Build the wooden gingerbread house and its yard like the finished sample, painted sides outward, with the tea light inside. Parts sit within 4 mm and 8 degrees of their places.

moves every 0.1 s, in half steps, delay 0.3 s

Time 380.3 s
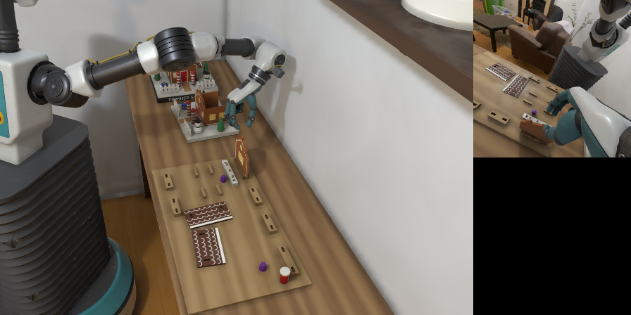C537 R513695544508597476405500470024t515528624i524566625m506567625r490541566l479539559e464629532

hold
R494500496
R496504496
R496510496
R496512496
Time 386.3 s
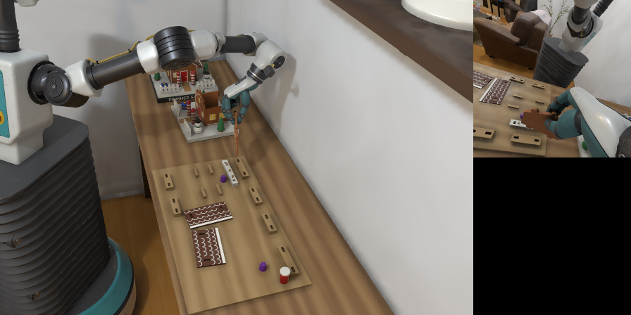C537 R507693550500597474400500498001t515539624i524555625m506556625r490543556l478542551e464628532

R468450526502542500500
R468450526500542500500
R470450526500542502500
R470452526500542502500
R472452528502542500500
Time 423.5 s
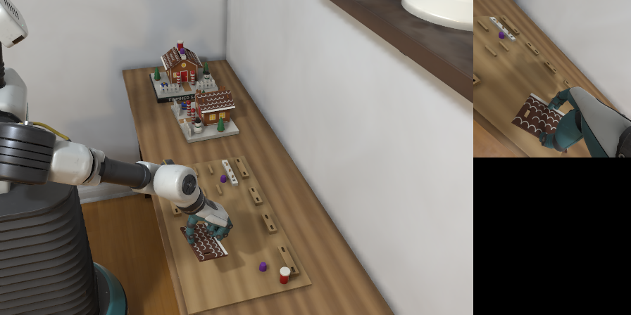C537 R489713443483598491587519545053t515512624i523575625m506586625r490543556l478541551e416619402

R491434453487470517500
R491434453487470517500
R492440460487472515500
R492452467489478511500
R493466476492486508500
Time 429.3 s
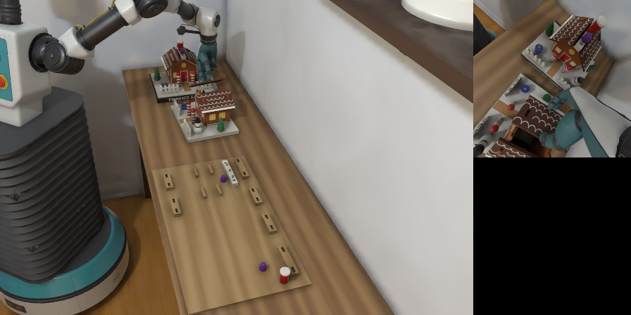C537 R480707639519582447471557577053t515512624i523575625m506586625r490543556l478541551e438614590

R498500496
hold
hold
R496496498
hold
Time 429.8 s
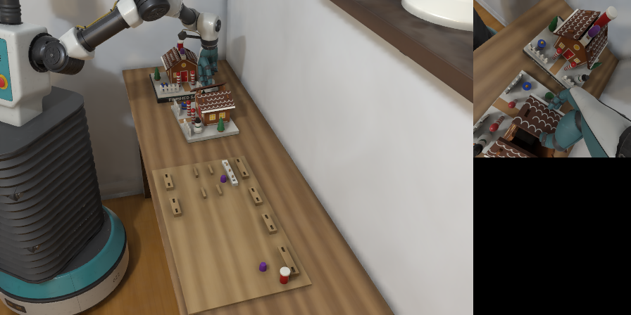C537 R481710638519582447471557577053t515513624i523575625m506586625r490543556l478541551e440616590

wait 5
R498496498500504504500
R500496498500506506500
R500496498500504506500
R498498498500502504500
R498498496
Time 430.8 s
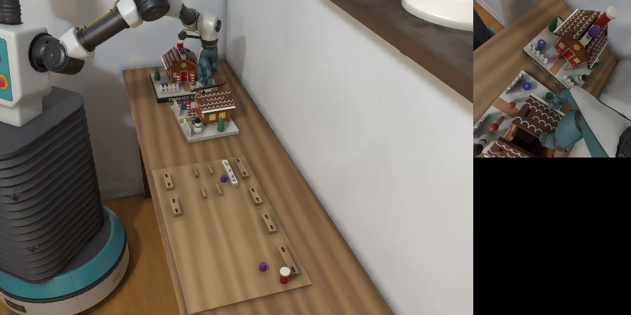C537 R481710638518583447471556577053t515513624i523575625m506586625r490543556l478541551e440616590

R498500494
R498500494
R498502494
R498502494
R498504494
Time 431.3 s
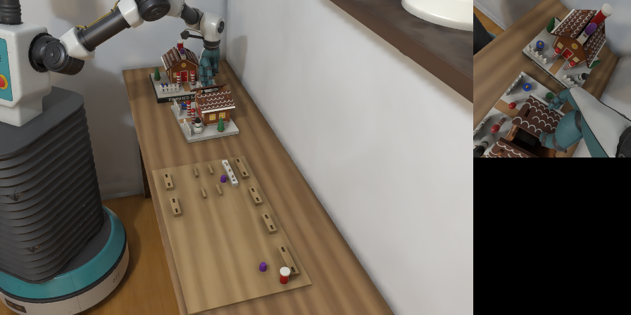C537 R481711637514583446471556578053t515513624i523575625m506586625r490543556l478541551e440617591

R498504494
R498504494
hold
R496496498
hold
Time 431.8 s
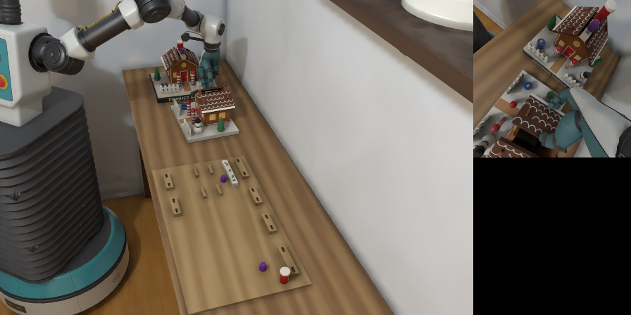C537 R482712636514583446471556578053t515513624i523575625m506586625r490543556l478541551e441618590

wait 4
R498496498m500492499
Rt500507500i500502500m500493499r499499502l500500501
Rt500501500i501506500m500497499r500496503l501499505
Rt500496500i501509500m500499500r500498508
Rt500495500i501508500m501500500r500499505l501498506
Rm500501500r500500503
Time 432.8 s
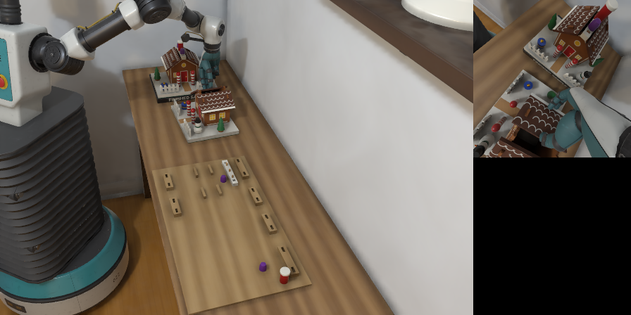C537 R482712636514583446471556578053t515513624i523575625m506586625r490543556l478541551e441618590

Rt500496500r500500502
Rr500500502l500500502
Rt500495500i500503500m500502500r500500502
R496492502t500497500r500500502
R494486506500502500500t500499500
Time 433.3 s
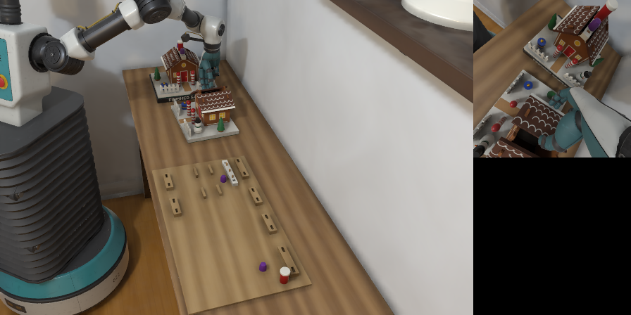C537 R482712636514583446471556578063t515507624i524585625m506586625r490540564l479539558e441618590

R493476514502506500500m500501500
R493468522506510500500t500503500i500495500m500496500
R494462528510518501500t500512500i500487500m500488500
R496460532514526501500t500512500i500487500m500488500
R498462532518532501500t500511500i500488500m500488500
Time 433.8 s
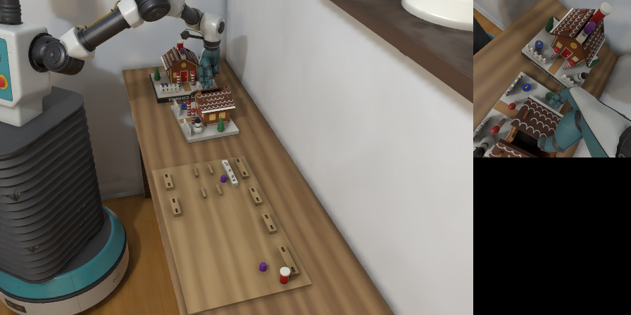C537 R481710638513583446473555579068t515505624i524588625m506588625r490540566l479539560e440617591

R498464532520534501500t500510500i500490500m500489500
R498466532520536501500t500510500i500495500m500495500
R498466532520536499500t500501500i500499500
R496470528518534499500t500503499i499497499m500497499r500500499l500500499
R497472524516528497500t500502500i500498500m500498500r500500501l501500500
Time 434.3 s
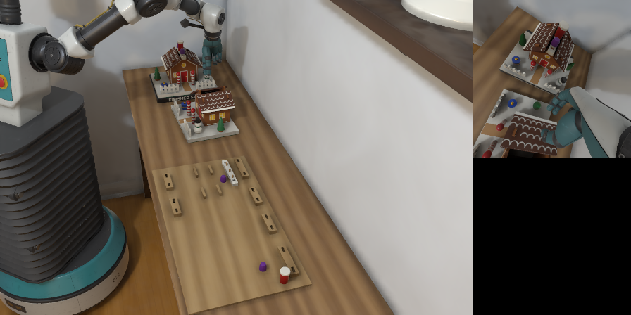C537 R481702647500590457493543590033t515521625i524569625m506570625r490540566l479539560e438614591

R497480518512522497500t500504499i500499500m500499500r499500500
R497484512510514499500t500509498i500497499m500497499r500500498l500500498
R496490506506508498500t500501500i499500500m500499500r500500499l499500500
Rt500504500i500498500m500497500r500500499l500500499
Rt500497501i500501501m500501501r500500502l501500501
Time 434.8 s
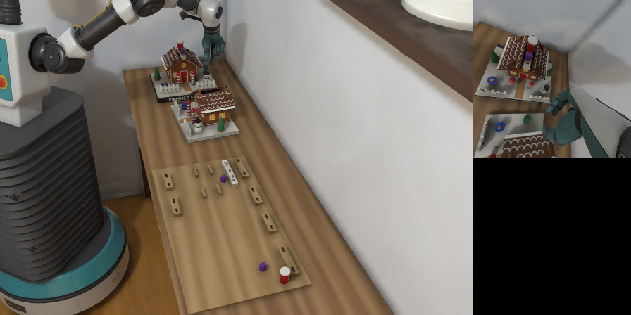C537 R481696654493595470517531594026t515527624i524567625m506567625r490540566l479539560e437612586

Rl501500501
Rr500500501
Ri500501500 B499499498
B495496489
B489491475
R498496492 B483487460
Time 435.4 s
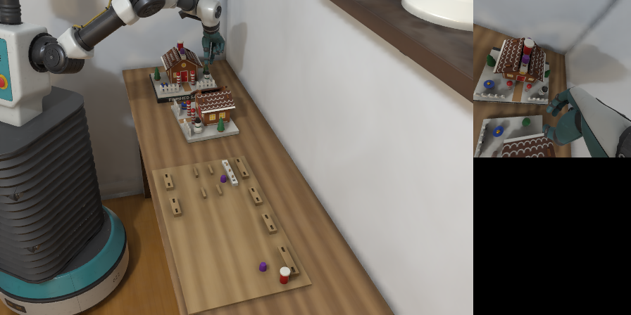C537 R481696655493596472519529594024t515527624i523566625m506566625r490540566l479539560e437612584

B477482448
B472479437
R496494498500500500500 B469476430
B467476426
R494496502 B466475425
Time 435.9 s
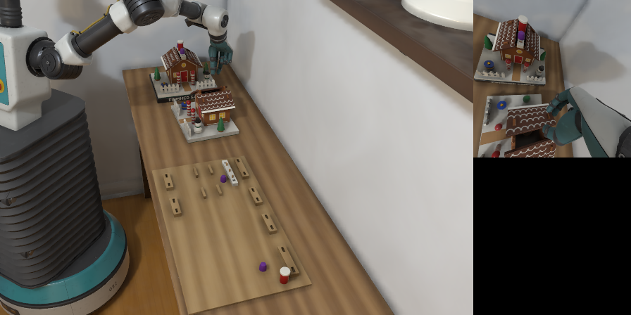C537 R491696624489596473531529591024t515527624i524567625m506567625r490540566l479539560e439612554

B468477428
B471478434
B475481443
B480484454
B486489467
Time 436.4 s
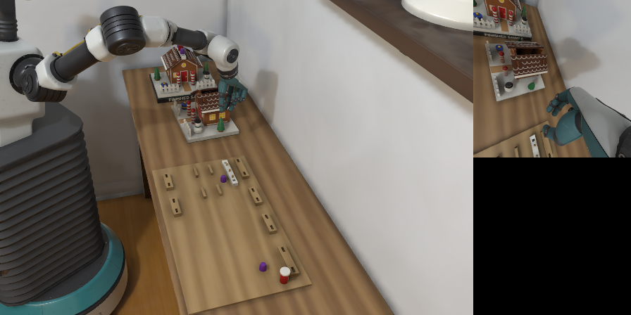C537 R499696563483596477552529581025t515527624i524567625m506567625r490540566l479539560e433612514

B492494482
hold
hold
hold
hold
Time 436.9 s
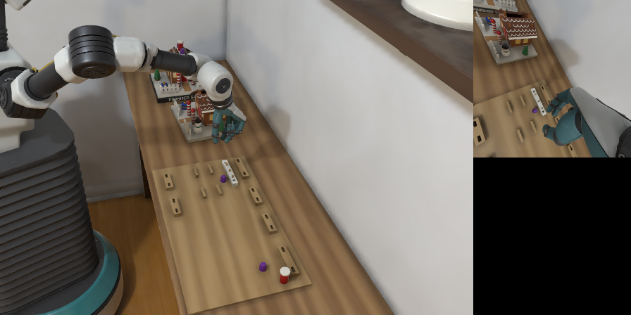C537 R497696524479596480563529572025t515527624i524567625m506567625r490540566l479539560e424612487

hold
hold
hold
hold
R498502504502504498500
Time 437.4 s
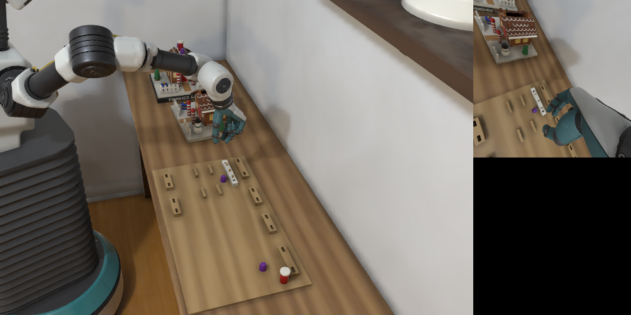C537 R497696525479596479563529572025t515527624i524567625m506567625r490540566l479539560e424612486

R500510506502508496500
R503524510504514494500
R507536514507520490500
R509548519509526488500
R509554523511530485500
